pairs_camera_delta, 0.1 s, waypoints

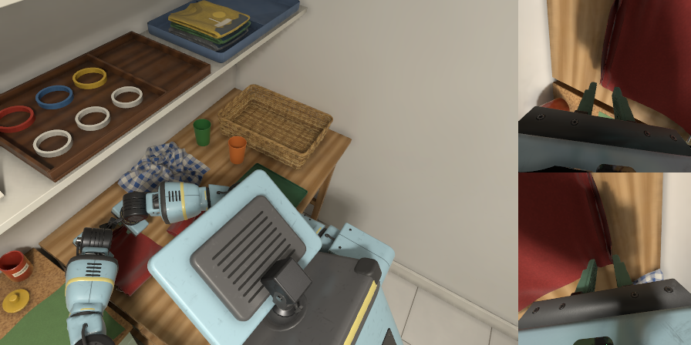R -446 180 1176, -44 39 81, -70 -72 -4, 29. L -523 260 1095, -45 37 81, 69 72 5, 30. Base. Camera 1867, 7 -67 -74

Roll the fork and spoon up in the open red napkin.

R: position x=+22 y=-4 z=-28 rotation rx=-1.8 ry=+2.2 rz=-2.2 grip=+13 | L: position x=+23 y=-6 z=-25 rotation rx=-1.7 ry=+1.9 rz=-2.4 grip=+12 | base forward=-1 left=-1 turn_left=+0.0
